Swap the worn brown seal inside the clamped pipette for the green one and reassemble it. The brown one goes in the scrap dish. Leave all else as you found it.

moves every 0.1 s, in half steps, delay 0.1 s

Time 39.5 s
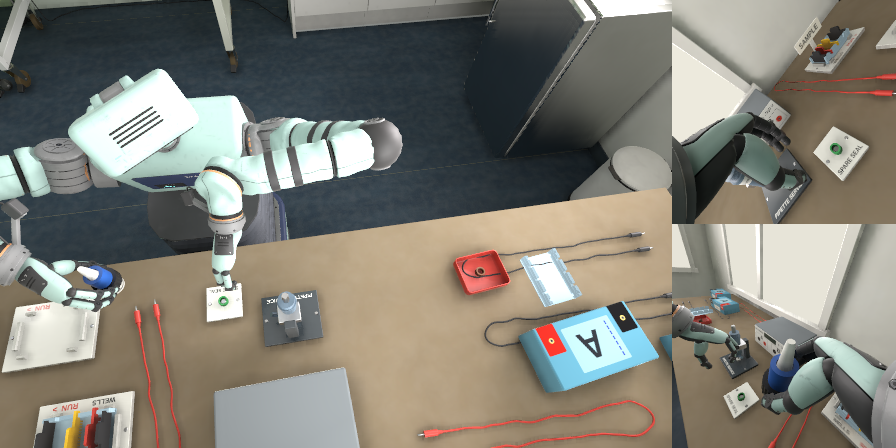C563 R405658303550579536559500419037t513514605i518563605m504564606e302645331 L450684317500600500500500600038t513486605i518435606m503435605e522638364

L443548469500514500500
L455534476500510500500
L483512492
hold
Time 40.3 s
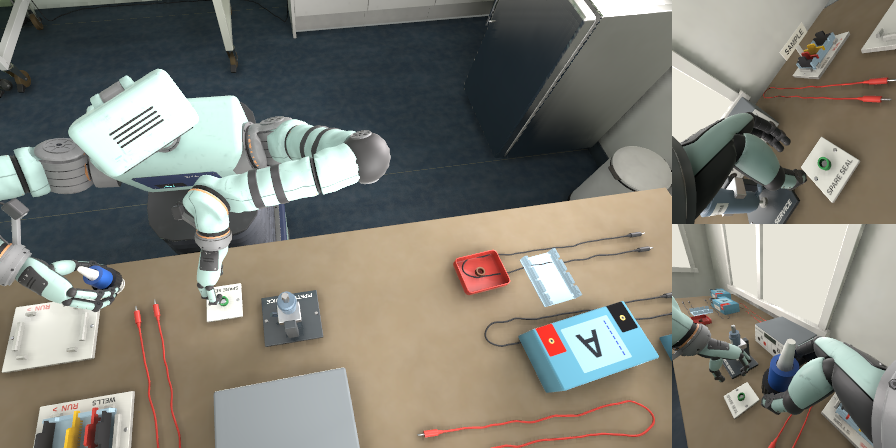C563 R405658303550579536559500419037t513514605i518563605m504564606e302645331 L442691312500600500507500600038t513486605i518435606m503435605e516638356

R502498501
hold
hold
hold
L491532495e493516477
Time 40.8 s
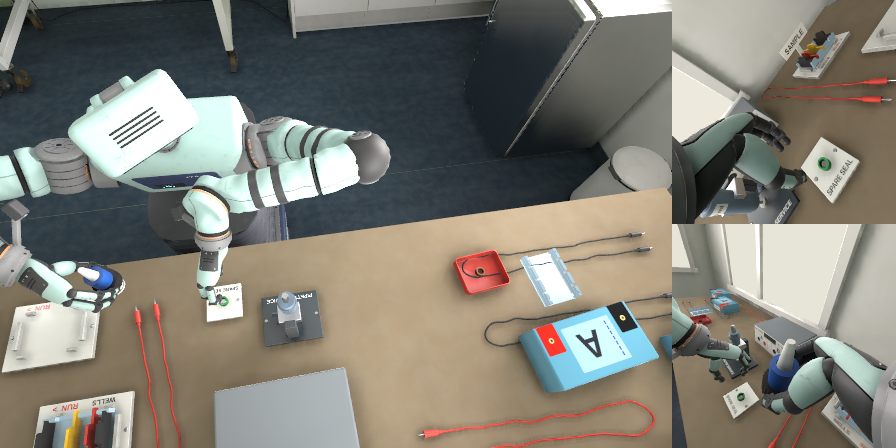C563 R405658303550579536559500419037t513514605i518563605m504564606e302645330 L442691312500600500507500600038t513486605i518435606m503435605e516638356

L485554491
L489534494
L497508500
L502498504
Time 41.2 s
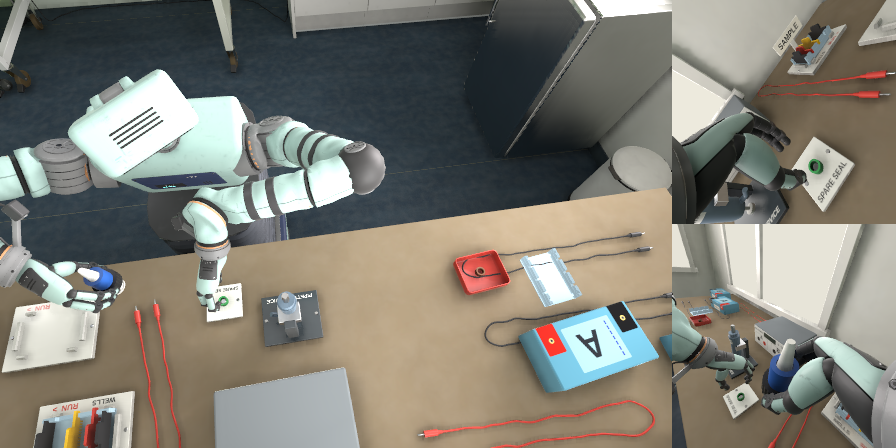C563 R405658302550578536559500419037t513514605i518563605m504564606e302645330 L440698311500600500507500600038t513486605i518435606m503435605e513640352

Rt501508499m500497499
hold
hold
L500504500500510500500
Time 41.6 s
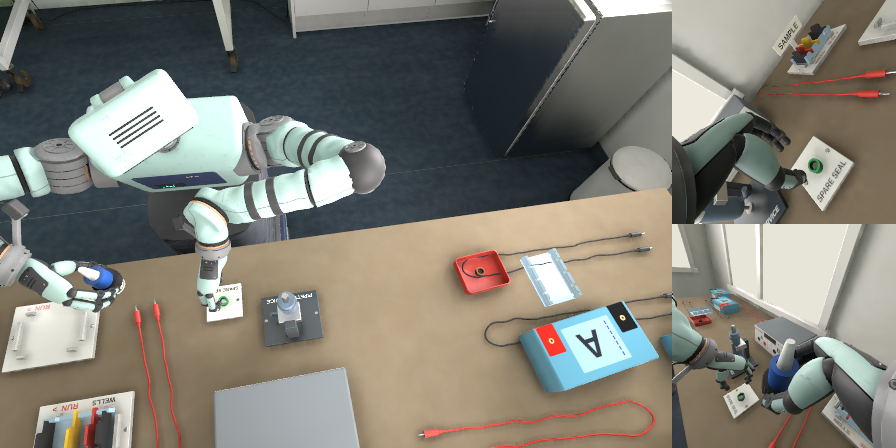C563 R405658303550579536559500419037t513514605i518563605m504564606e302645330 L440698311500600500507500600038t513486605i518435606m503435605e514641352

L499510502500522500500
L499512502499528502500
L500514500499530502500
L500514500500530500500
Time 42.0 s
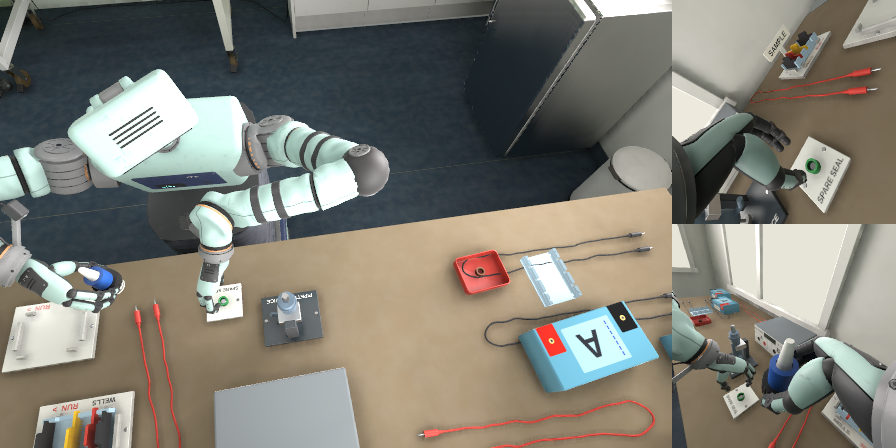C563 R405658303550578536559500419037t513514605i518563605m504564606e302645330 L440701310500600500524500597038t513486605i518435606m503435605e517645353

L500512500500526500500e518528499
L499508502500520500500e511520499
L499506502500514500500e504506501
hold
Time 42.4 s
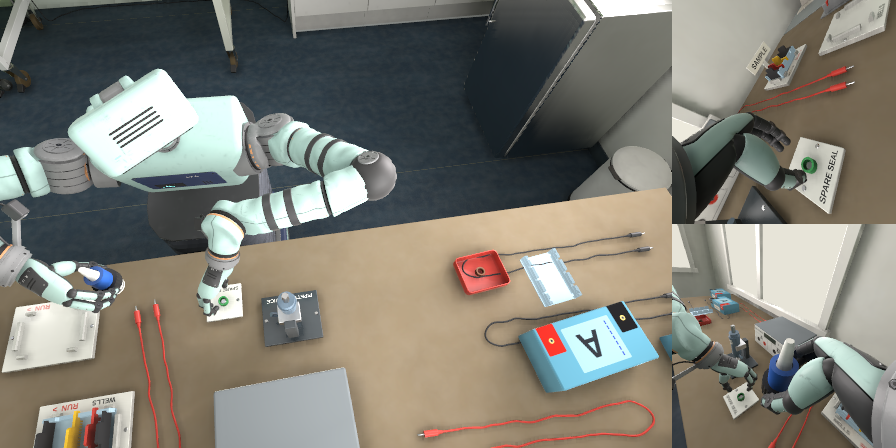C563 R405658303550579536559500419037t513514605i518563605m504564606e302645330 L440704310500600500541500591038t513486605i518435606m503435605e520648353

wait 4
L500498503
hold
hold
L499514504500502500500t500496500i500504500m500503500
L499532504t500494500i500506500m500505500
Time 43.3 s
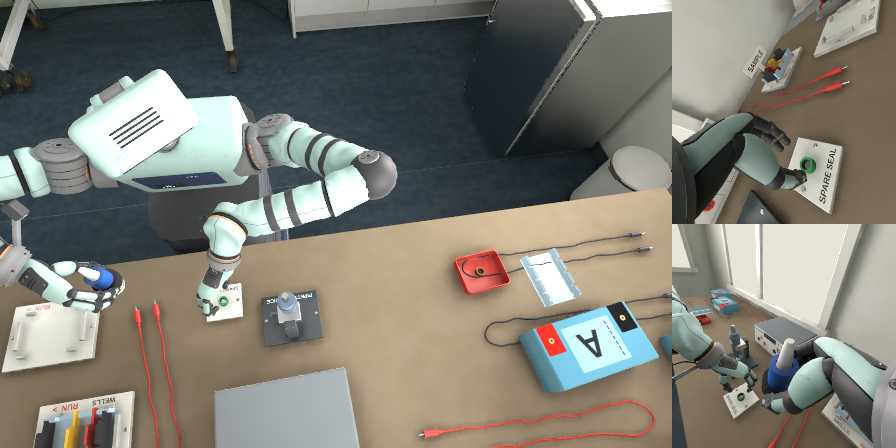C563 R405658303550579536559500419037t513514605i518563605m504564606e302645330 L440705310500600500542500591038t513486605i518435606m503435605e520648353

L500536503i500506500e490502490
L500530503t500495500i500506500m500505500
L500520503t500495500i500506500m500505500
L499514502i500506500m500505500
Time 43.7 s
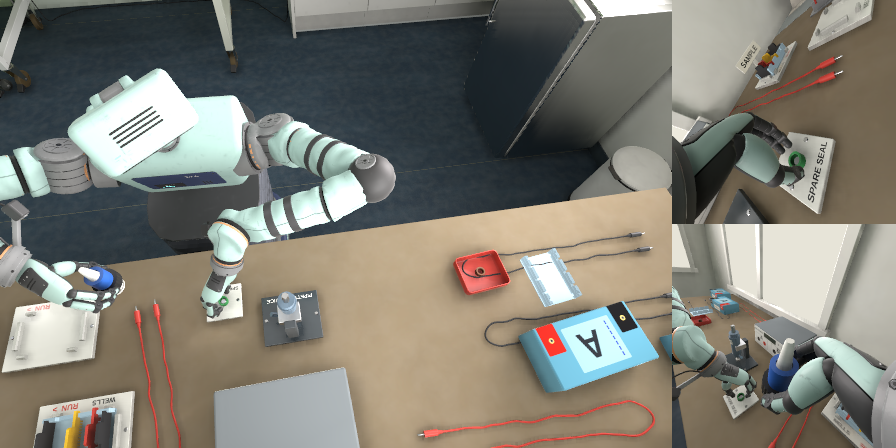C563 R405658303550578536559500419037t513514605i518563605m504564606e302644331 L440713310500600500543500590026t513480605i518443606m503441605e519649352

L500508500t500495500i500507500m500505500
Lt500496500i500507500m500505500
Lt500498500m500505500
L502500504503500500500t500501500i500502499m500505500
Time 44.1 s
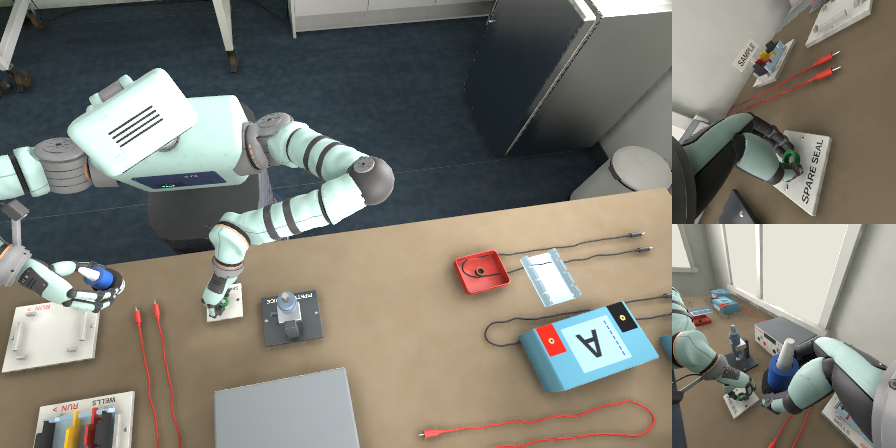C563 R405658303550578536559500419037t513514605i518563605m504564606e302644331 L439714310500600499543501590017t513477605i518447607m503447605e519649351

Lt500496499i500506498m500501499
L500498503t500491498i500507498
L500480503t501486496i499509497m500501498
L500458503t501486496i499509497m500503499
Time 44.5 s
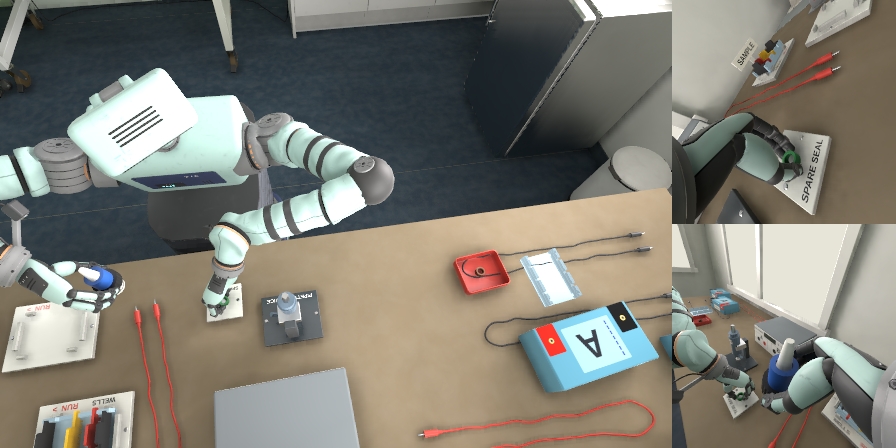C563 R405658302550578536559500419037t513514605i518563605m504564606e302644330 L440714310500600501543499590015t513477605i518450606m503448605e519648352

L504434501t501491498i499507498m501503499
L507418500498498499500e509478525
L517410498500488500500e508480526
L526412495500476500500t501491498m500503499e506476528
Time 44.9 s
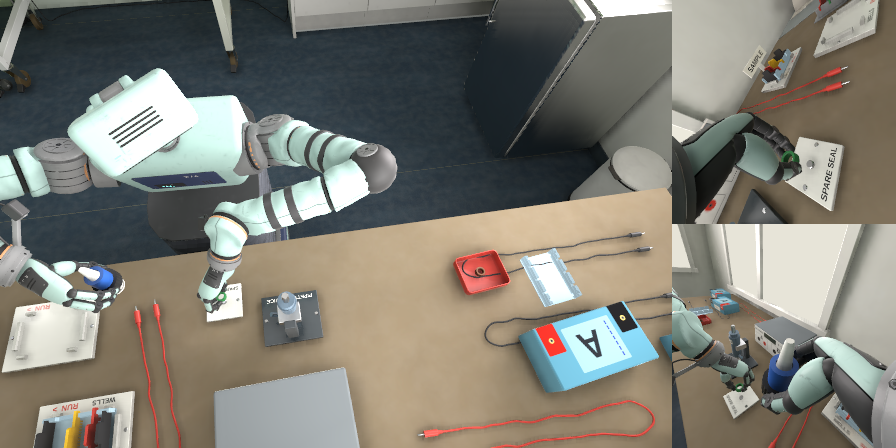C563 R405658303550578536559500419037t513514605i518563605m504564606e302645330 L441699310500600500541500591014t513476605i518450606m504448605e521643358

L535416494500470500500t501489497i500508497e504476528
L539422495500468500500t502488497e503480525
L543426493500466500500m500504499
L545426491498464499500
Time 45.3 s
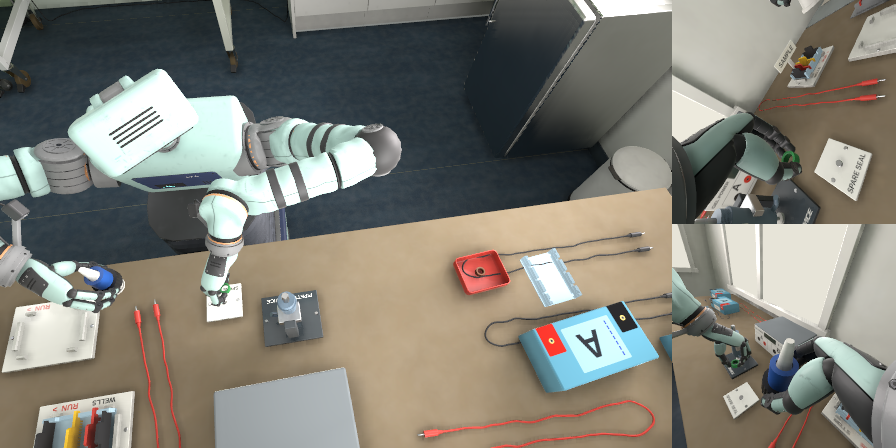C563 R405658303550578536559500419037t513514605i518563605m504564606e302644331 L449681308499600501519500598014t513476605i519451606m503448605e522638364

L545430491500464497500
L547434491501468498500
L563448488500476500500e511504516
L575464484498484499500e523518515
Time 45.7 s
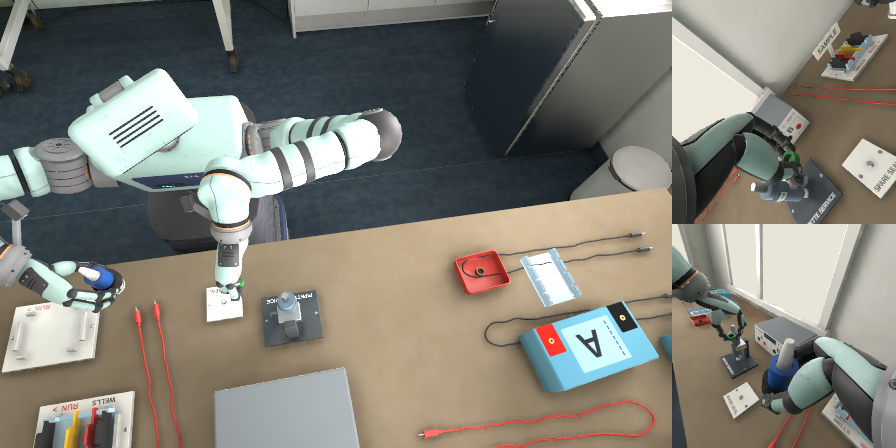C563 R405658303550578536559500419037t513514605i518563605m504564606e302645330 L460667306499600501495499600014t513476605i519451606m503448605e523636369

L578482484
Rt499508499 L571494486
L555510491
L538522494
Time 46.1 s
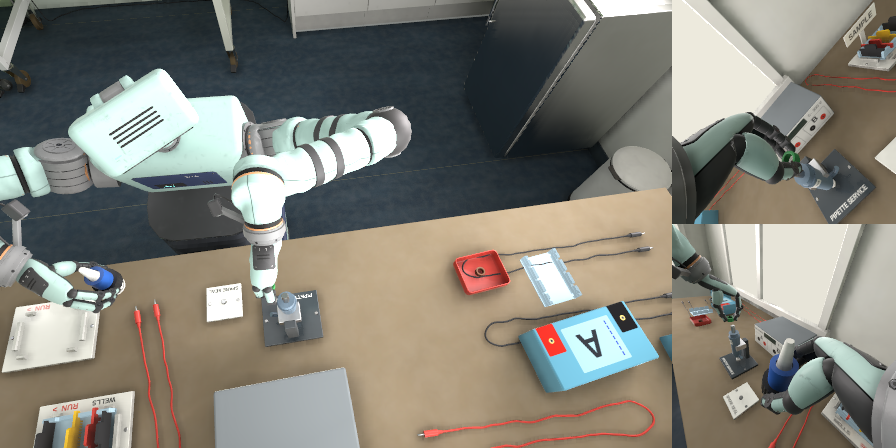C563 R405658303550579536559500419037t513514605i518563605m504564606e302645330 L476664302499600500490500599014t513476605i519451606m503448605e529641374

L518526496t501489497i499507498m500503499
L504522501t501491498i499506499m500502499
hold
L498500503i499506498
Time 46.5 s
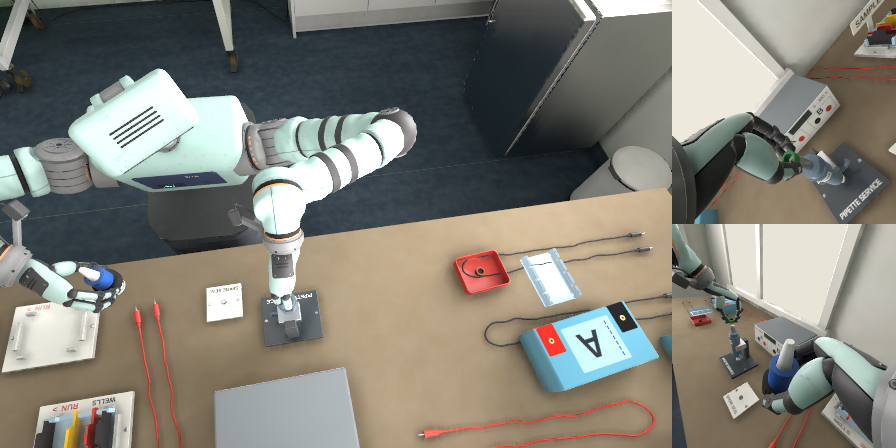C563 R405658303550579536559500419037t512514605i518563605m504564606e302645330 L479670302500600500490500599014t513476605i519450606m503448605e531643375

hold
hold
L498502499
L498506499
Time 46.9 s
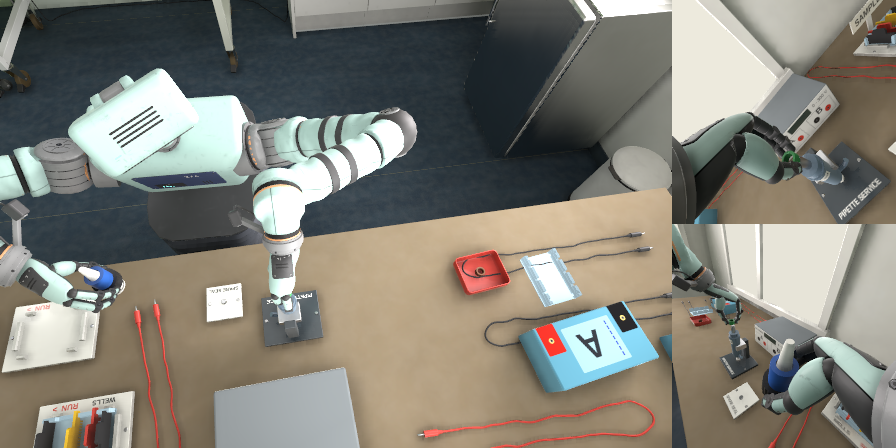C563 R405658303550579536559500419037t512514605i518563605m504564606e302644330 L479670302500600500490500599014t513476605i518450606m503448605e530643375

Rt501508499 L497508500
L498508503
L500510503
L500512503
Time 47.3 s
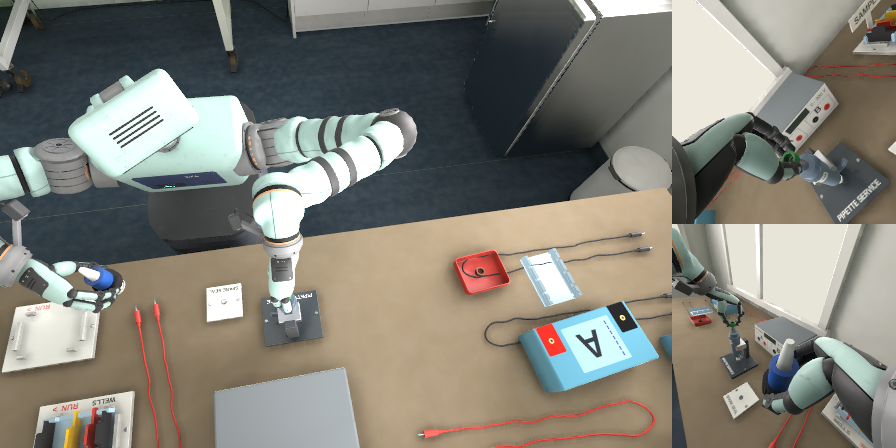C563 R405658303550579536559500419037t513514605i518563605m504564606e302644330 L479673301500600500490500599014t513476605i518450606m503448605e531643375

L499514502
L499516502
L500514503
L500510503
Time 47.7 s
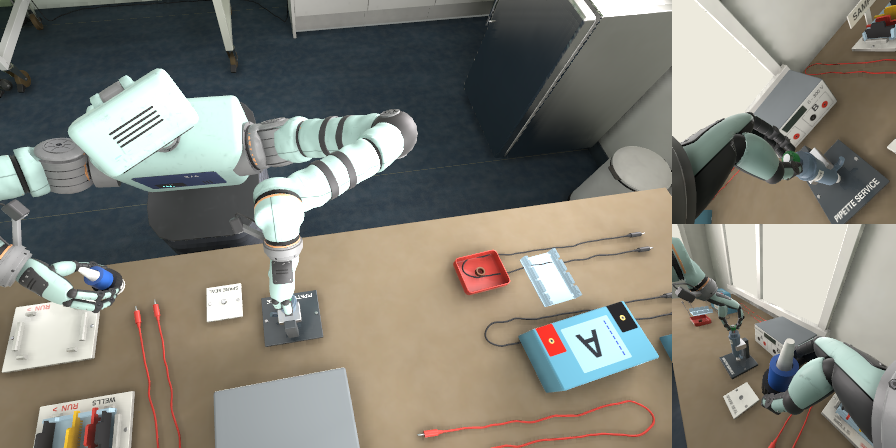C563 R405658303550579536559500419037t513514605i518563605m504564606e302645330 L479677301500600500490500599014t513476605i518450606m503448605e531644375

L500508503
L500504503
L500500500
hold
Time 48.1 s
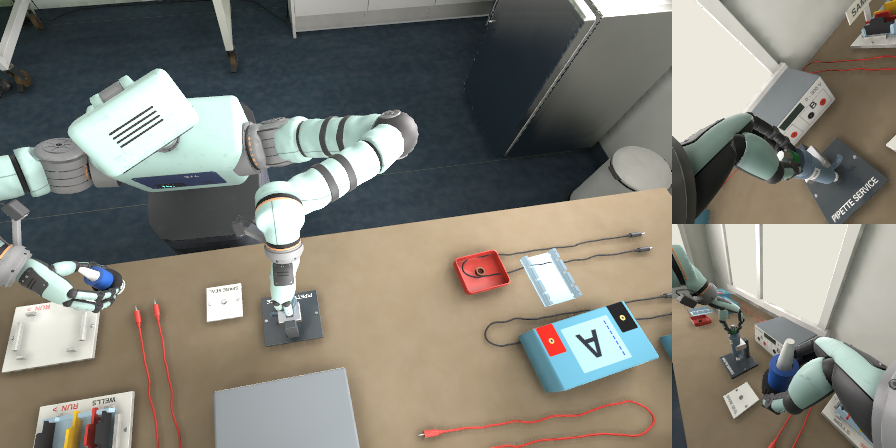C563 R405658303550579536559500419037t513514605i518563605m504564606e302645330 L479679301500600500490500599014t513476605i518450606m503448605e531644375

L500498503
Lt501489497i499507498
Lt500493498i499505498
Lt500498500i500502500m500501500
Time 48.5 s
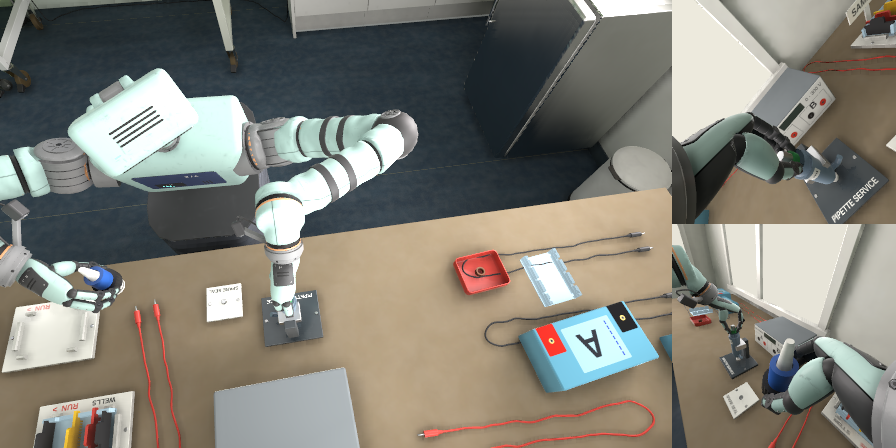C563 R405658303550578536559500419037t513514605i518563605m504564606e302645330 L479679301500600500490500599014t513476605i518450606m503448605e531644375

Lt500501500i500499500m500499500
L500496503t500501500m500498500
Lt500502500i500498500m500497500
Lt500502500i500497500m500497500
Lt500505499i500493499m500494500
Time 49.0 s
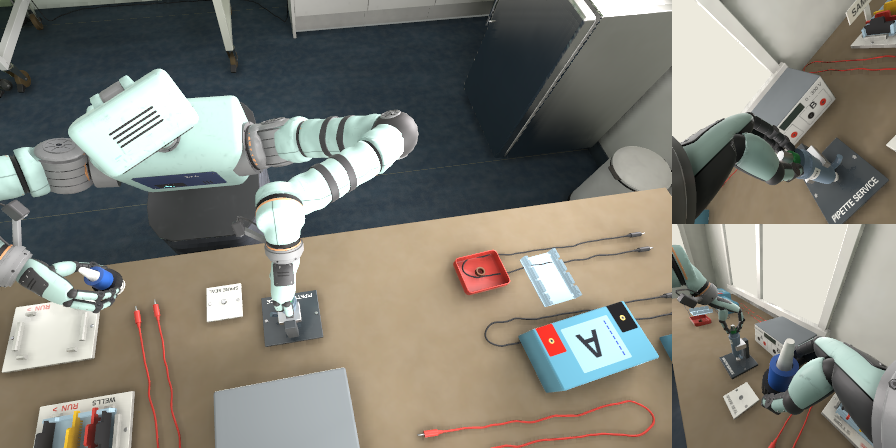C563 R405658303550579536559500419037t513514605i518563605m504564606e302645330 L479678301500600500490500599019t513479605i518448606m503445605e532644375

Lt500509499i500487499m500491500
L499494502t500506499i500490499
L499476502
R506498502 L500454503i499498500
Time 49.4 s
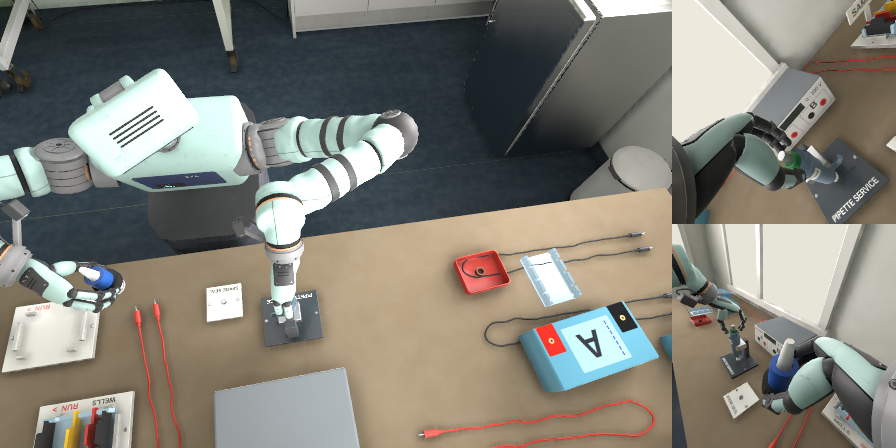C563 R405658303550579536559500419037t513514605i518563605m504564606e302645330 L479677301500600500490500599036t513486604i518437605m503437605e531644375

R533498503499500502500 L504434505e490490493
R564498502 L513422510e492490497
R588498500499500502500 L540432520t500499500e506502515
R599496503498500503500t501510499m500496499 L567446534
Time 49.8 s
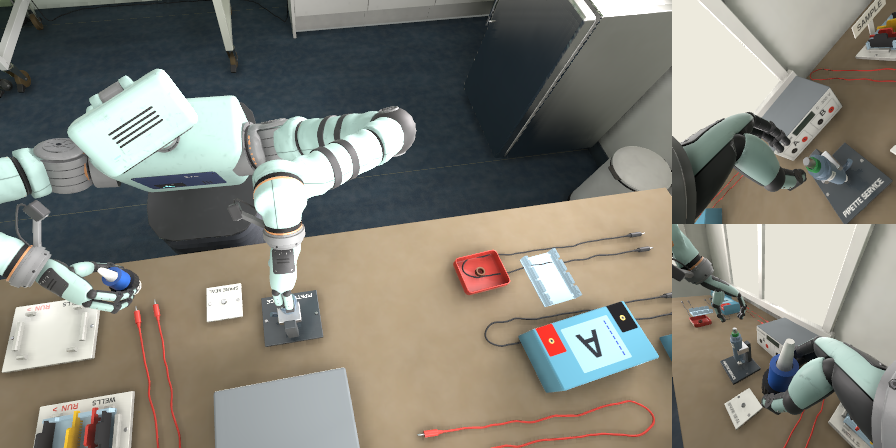C563 R417658302549579536559500419037t513514605i518563605m504564606e312641323 L483662303500600500490500599037t513486604i517436605m503436605e531643377

R603498504t502511499i500494499 L583462543
R603498504499500502500t502512498i500493498 L587472547
R600498501e598478472 L587476547
R598498500497502500500t500511498m500495499 L586476546501498498500
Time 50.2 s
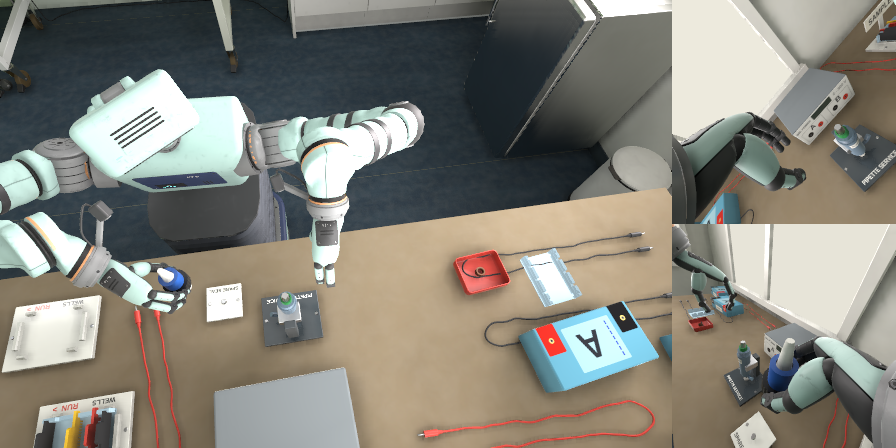C563 R440658302547581536559502419037t514514605i518563605m503564605e332636316 L502656313499600500490500599036t513485604i517436605m503436605e538650388

R600498501497502500500 L577478541
R599498503499500502500 L566482536
R596498500 L551484529
R588498500497502500500 L534488521
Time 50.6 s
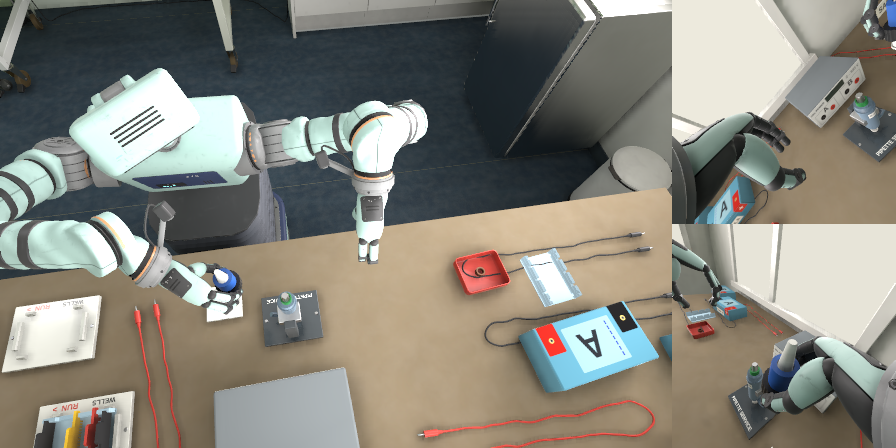C563 R462659302545582536559502419037t514514605i518562605m503563605e354633313 L517652320499600500489500599036t513485604i517436605m503436605e541656394

R577498501 L516492512
R567500501 L504494505
R550510501498500499500
R533522500
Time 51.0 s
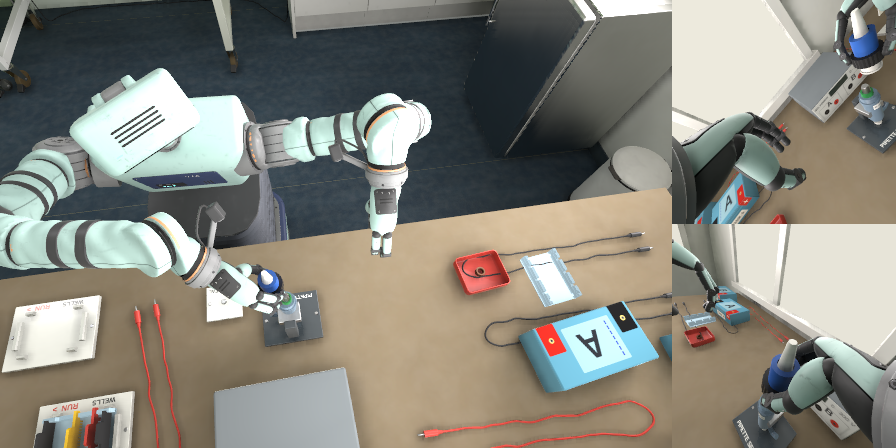C563 R477660302545583534559502419037t514514605i518562605m503563605e370635315 L520652322500600500489500599036t513485604i517436605m503436605e541656395

R516524502t499510499i499495500m500496499
R505520504t499508499i499496500m500497499
R498510503
hold
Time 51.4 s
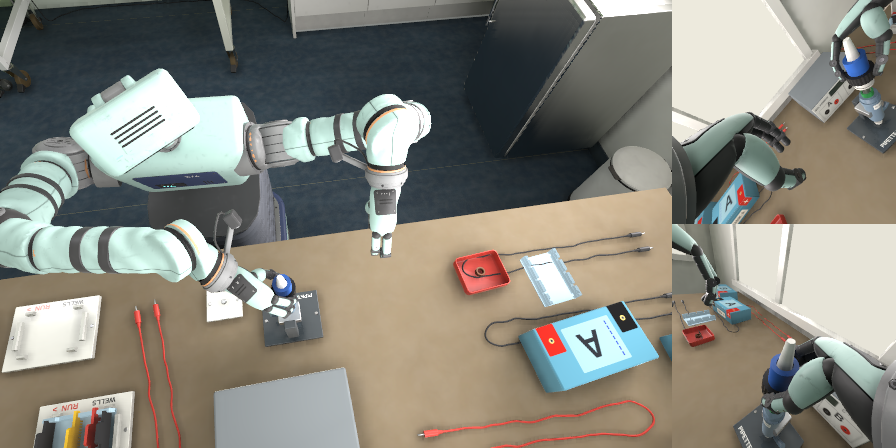C563 R480665302545582534559502419037t513514605i518563605m503564605e372637314 L520652322500600501489499599036t513485604i517436605m503436605e541656394

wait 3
L496496502
R496494502 L495494504
L495494504
hold
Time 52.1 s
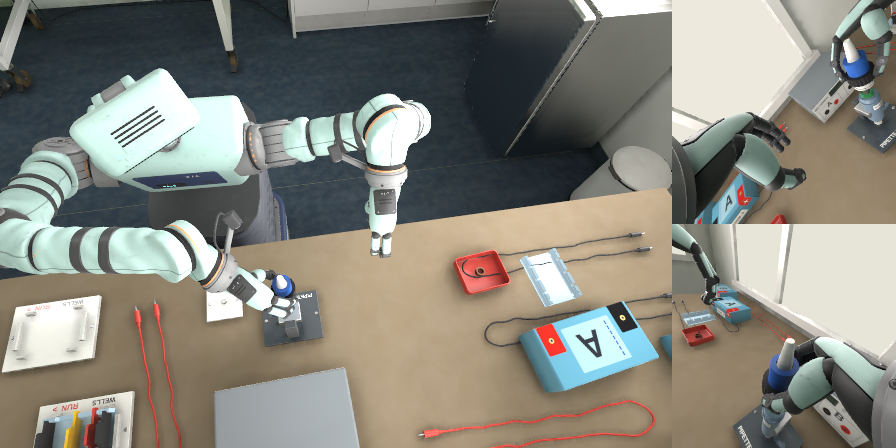C563 R480665302545582534559501419037t513514605i518563605m503564605e372637314 L520651322500600500489499599036t513485604i517436605m503436605e541656394

hold
R498506503
R496514505
R498518503
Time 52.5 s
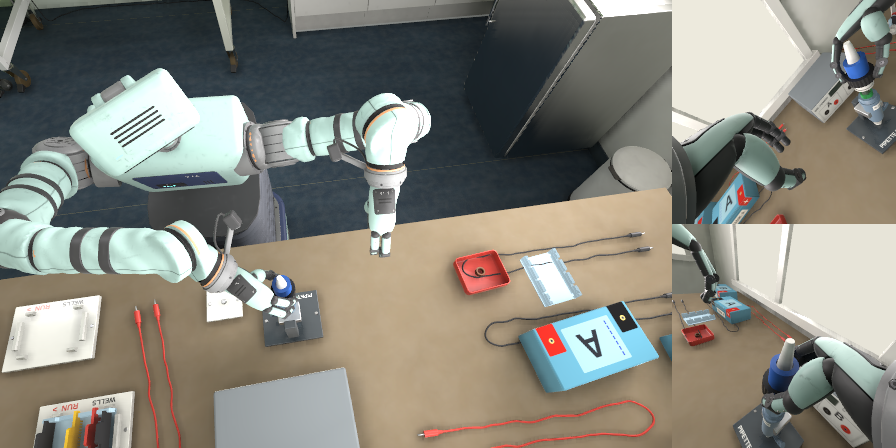C563 R480667302545582534559501419037t513514605i518563605m503564605e372637314 L520651322500600500489499599036t513485604i517436605m503436605e541656394

R498518503
R498518503497500500500
R498518503
R496520502500500500500
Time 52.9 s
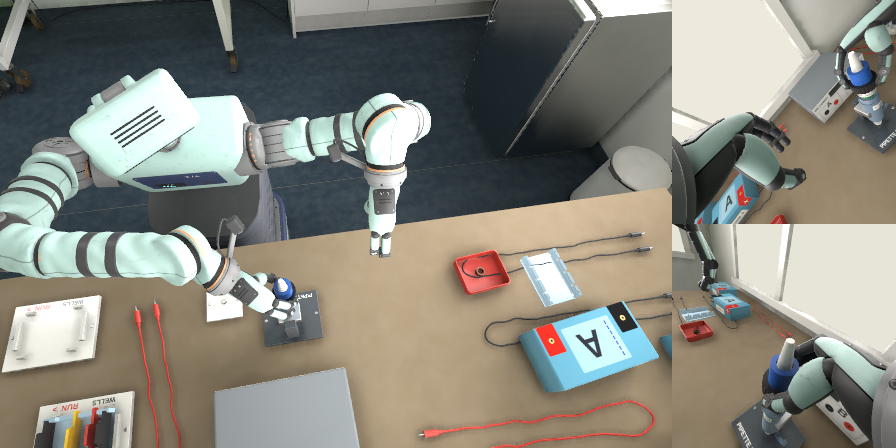C563 R480671302545583533559501419037t513514605i518563605m503564605e371639313 L520651322500600500489499599036t513485604i517436605m503436605e541656394

R497520500
R498520503
R498522503
R498518503
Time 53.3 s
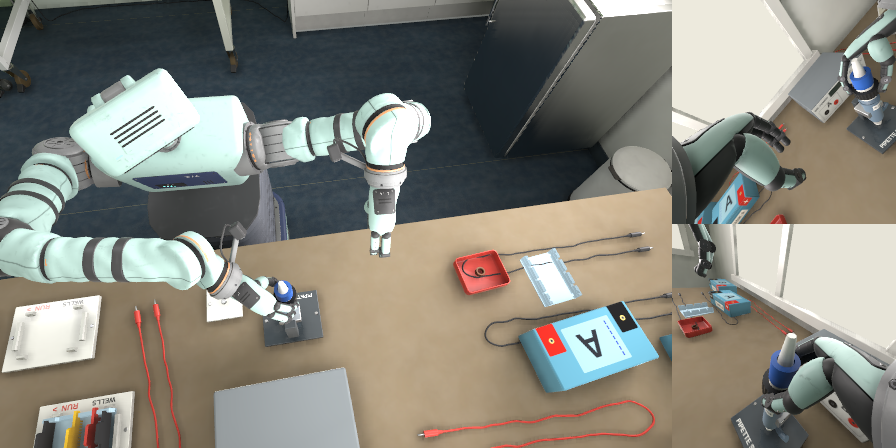C563 R480677302545583534559501419037t513514605i518563605m503564605e371641312 L520651322500600500489499599036t513485604i517436605m503436605e541656394

R498514503
R497512500
R497508500500502500500
R498504503500514500500
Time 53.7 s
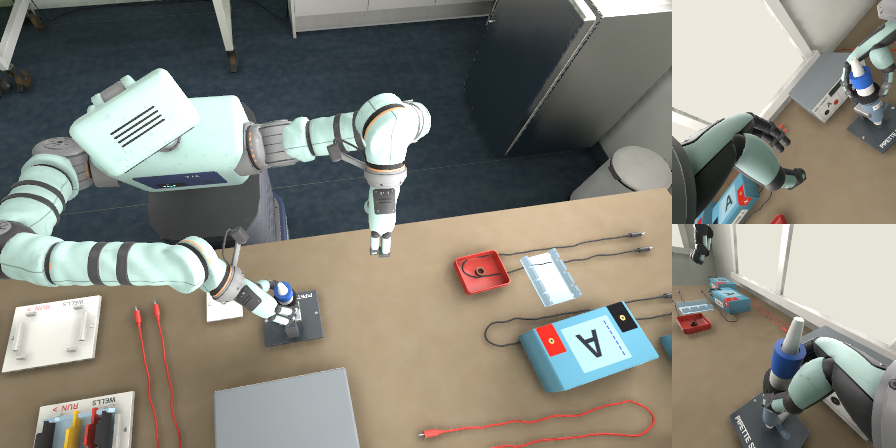C563 R480680302545583533558501419037t513514605i518563605m503564605e371642311 L520651322500600500489499599036t513485604i517436605m503436605e541656394

R496500505500530500500t499510499i500495499m501495499e511468521
R496500505500536500500i500494499
R496500505500534500500t499511499i500493499
R498500503500522500500
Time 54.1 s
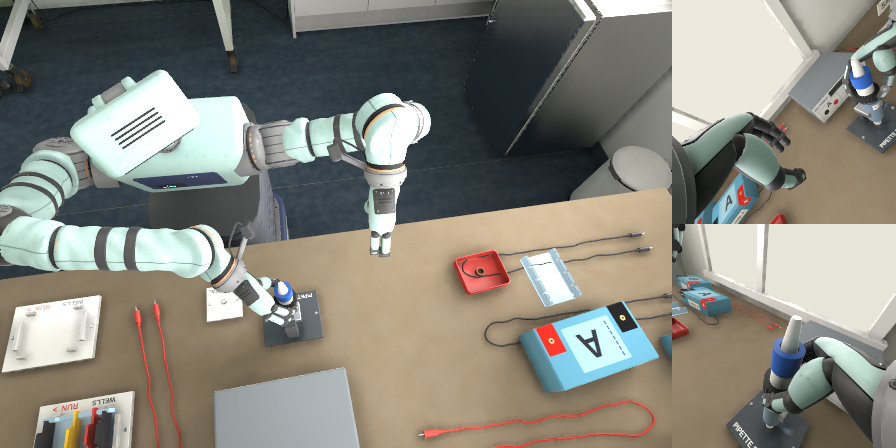C563 R480680302552583522538501407037t513515605i518563605m504564605e373634316 L520651322500600500489499599036t513485604i517436605m503436605e541657394

hold
Rt500511498
hold
R499498502
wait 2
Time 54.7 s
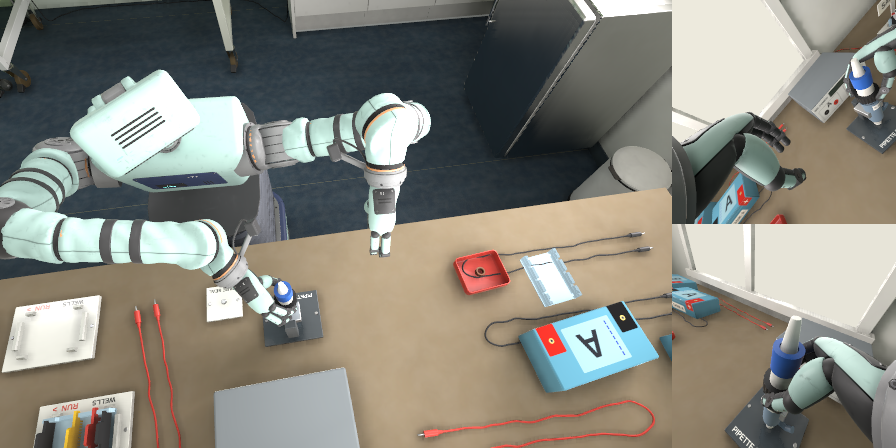C563 R480680302553583520535501406036t513514605i518562605m504564605e374634317 L520651322500600500489499599036t513485604i517436605m503436605e541657394

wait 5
Rt500510498
R498498503500500497500t500505500i499497500m500498500
R498500503502500494500t500499500i500501500m500501500
R498500503503500492500
R496500502503500492500t500498500i500502500m500502500
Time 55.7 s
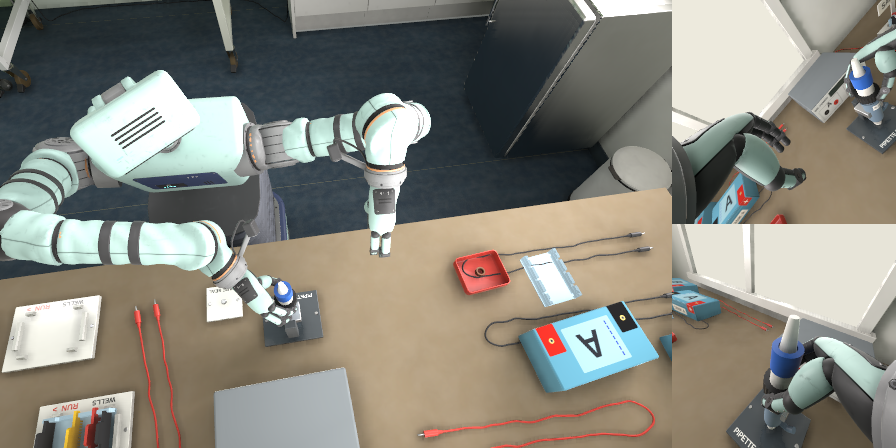C563 R480680302555580521535501406039t513513605i518564605m504566605e373635316 L520651322500600501489499599036t513485604i517436605m503436605e541657394

R494500501503502490500t500498500i500502500m500502500
R486498499504502485500t500496500i500503500m500503500
R470496497506500482500i500503500
R457496490506500482500
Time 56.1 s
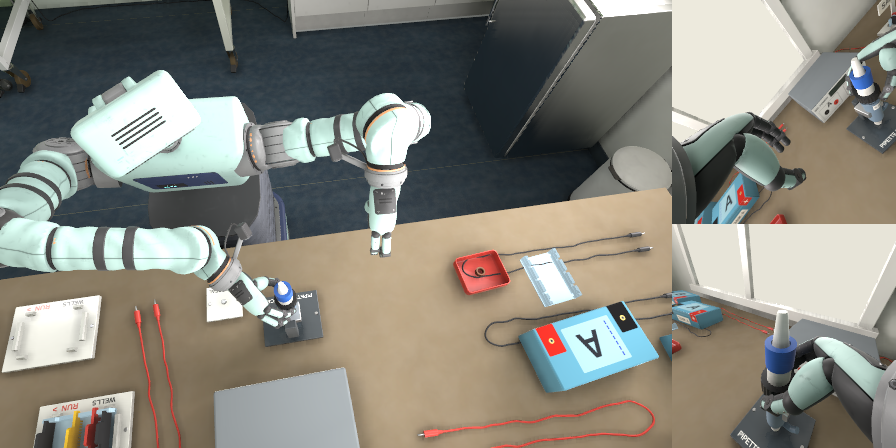C563 R477680301564574523534500406045t513510605i519567605m504568605e367637313 L520651322500600500489500599036t513485604i517436605m503436605e541657394

R469496478504500488500t500499500i500501500
R494496472i500501500
R535496494
R563498523t500501500i499501500
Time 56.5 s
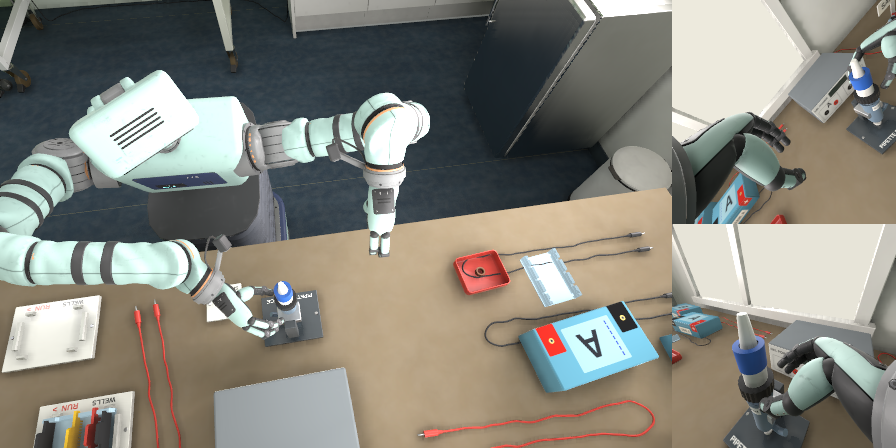C563 R476680297567570525534501406049t511507604i518568605m504569605e365640311 L519651322500600500489499599036t513485604i517436605m503436605e541657394

R541498544
R499498547t503507500
R450496519t501503500
R425496486
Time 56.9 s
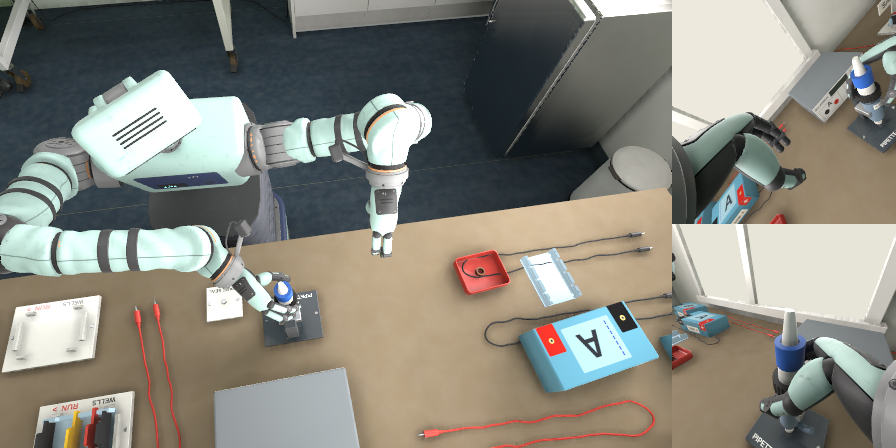C563 R478680304567570525534500406051t513510604i518573606m504574606e366638312 L520652322499600501489499599036t513485604i517436605m503436605e541657394

R451496465i500495500m499493499
R497496458i500494500m499497500e504510495 L495494504498500499500
R548498484i500498500e550508503
R571500519e571508509
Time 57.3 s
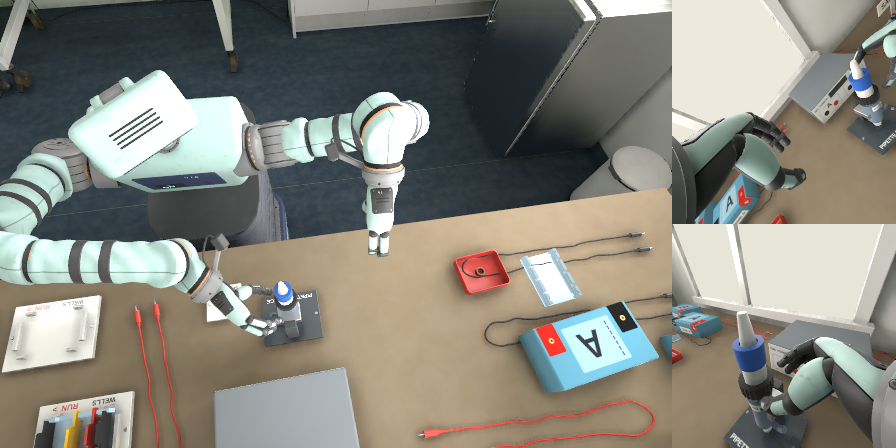C563 R476680298567570525534501406048t511508604i518568605m503568605e365639311 L519651322500600500489500599036t513485604i517436605m503436605e541657394

R543498543i500501500e545500510
R497500546t502507500e504492505
R449496521e455490496
R425496486t500501500e433498489
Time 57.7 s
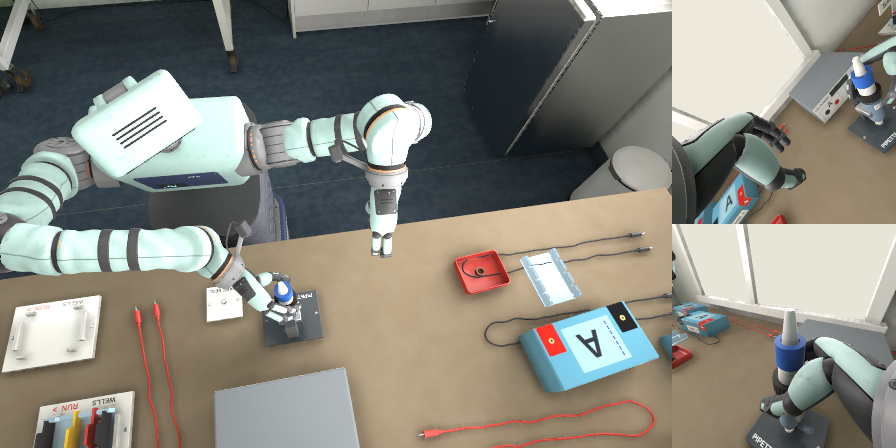C563 R478680304567570524534500406051t513510604i518573606m503575606e367638312 L520652321500600500489500599036t513485604i517436605m503436605e541657394

R450496464i499495500m500493499
R496496459i499494500
R548498484i500498500
R572500518m500501500
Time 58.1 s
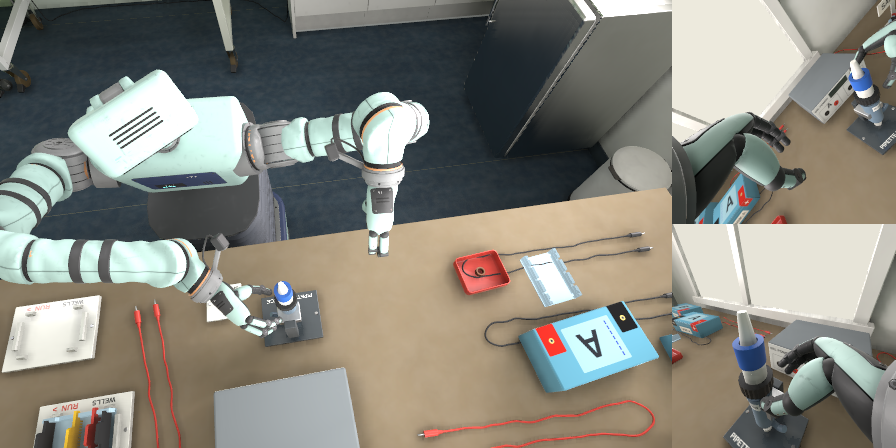C563 R476680298567570525534501406047t511508604i517568605m503568605e365639311 L519651322500600500489500599036t513485604i517436605m503436605e541657394

R543498543i500501500m500501500
R499498547t503507501
R449496521t501503500
R424496487t501501500
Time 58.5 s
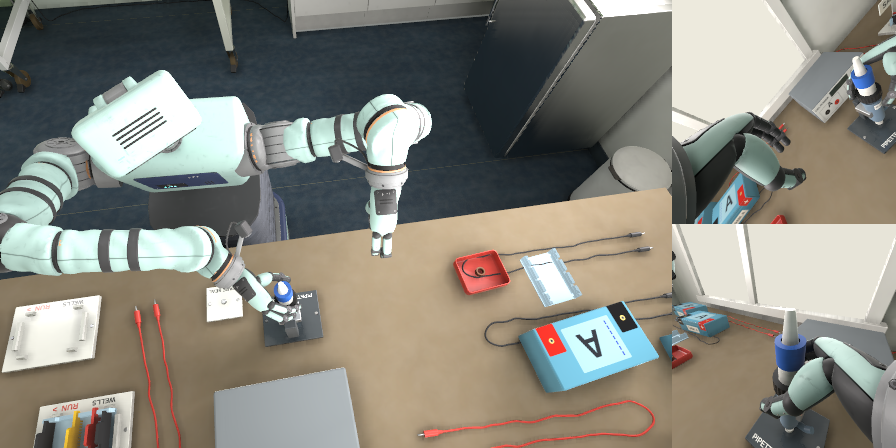C563 R478680304567570524534500406051t513510605i518573606m504575606e367638312 L520652321500600500489500599036t513485604i517436605m503436605e541657394

R450496464m500493499
R497496458i500494500
R548500484i500498500m500499500
R571500519t500499500e571504512
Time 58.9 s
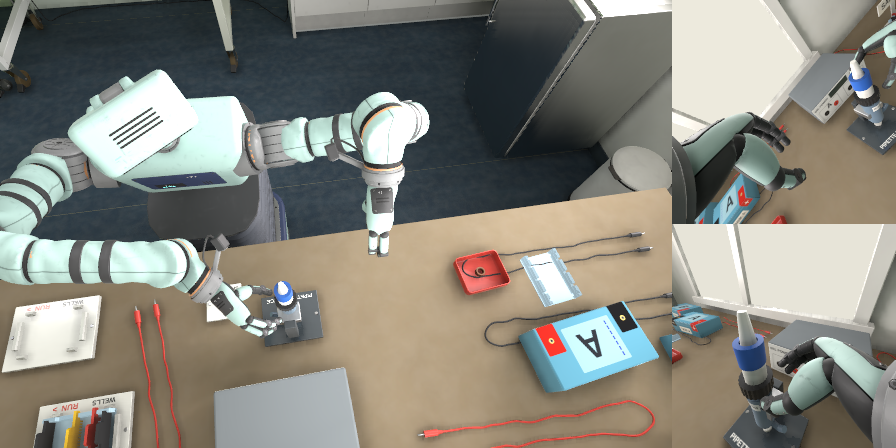C563 R476680298567570525534501406048t511508604i518568605m503568605e365640311 L519651322500600500489500599036t513485604i517436605m503436605e541657394

R543498543e543490516
R497498546t502507500e504488508
R449496521t501503500
R425496486t500501500
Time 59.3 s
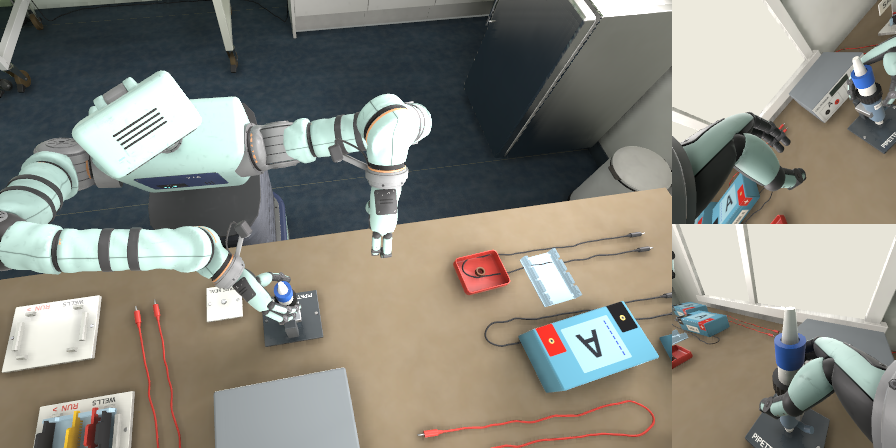C563 R478681304567570524534500406052t513510604i518573606m504575606e367637313 L520652321500600500489500599036t513485604i517436605m503436605e541657394

R451496465m500493499
R496496459i500495499 L495494506
R548498484i500499500m500499500
R572498518
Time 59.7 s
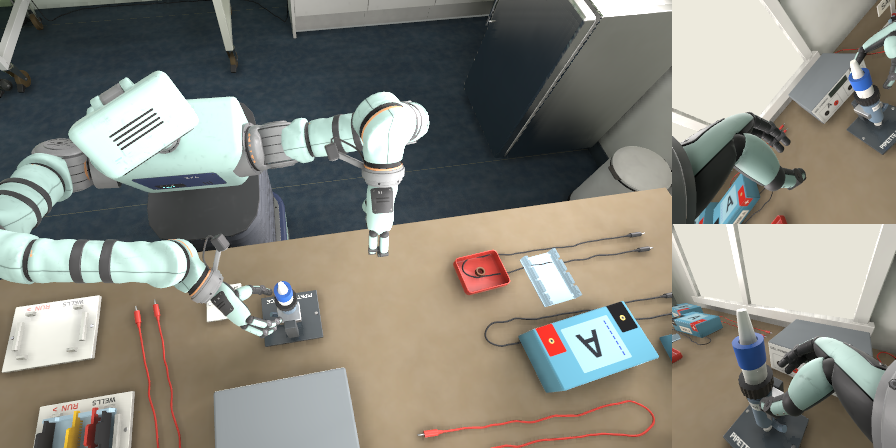C563 R476680298567570525534501406048t511508604i518568605m504568605e366639311 L519651322500600500489500599036t513485604i517436605m503436605e541657394

R543498543
R496500548t503508500
R449496521t501503500
R425494490
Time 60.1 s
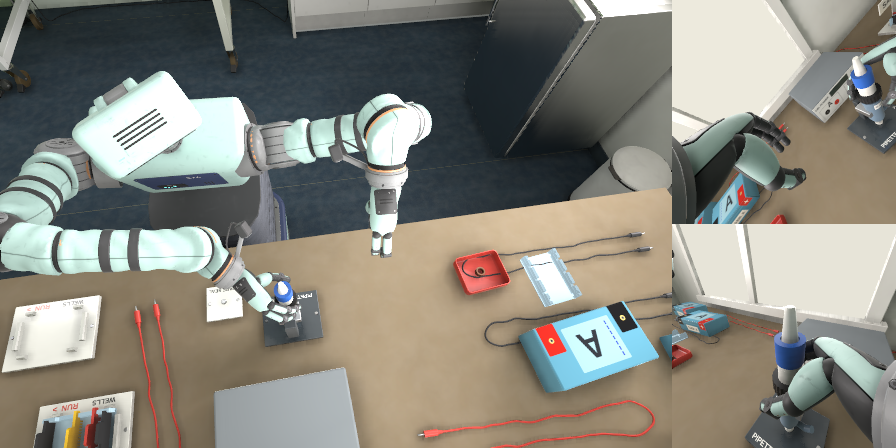C563 R478681304567570524534500406051t513510604i518573606m504575606e367638312 L520652321500600500489500599036t513485604i517436605m503436605e541657394

R442496491e452498493
R474496500i499494500m500497499e486498499
Ri500498500
hold
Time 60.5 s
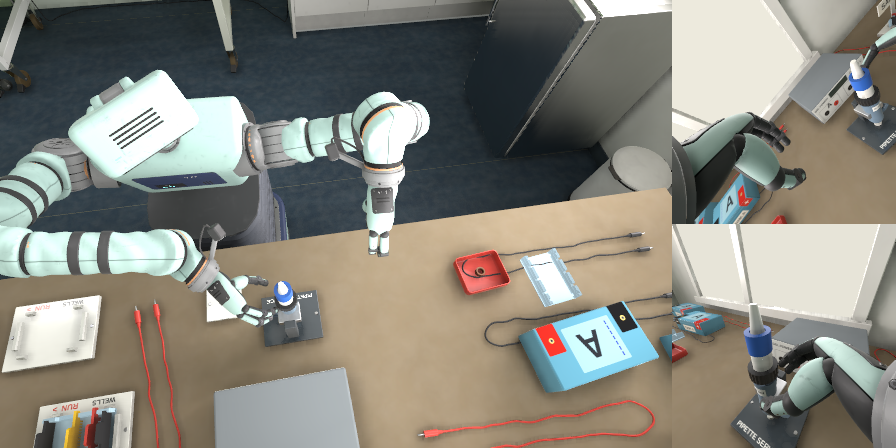C563 R471680303567570525534500406046t513510604i517568605m504568605e360637312 L519651322500600500489500599036t513485604i517436605m503436605e541657394

Rm500501500
Ri500501500
R496496502
R497496500
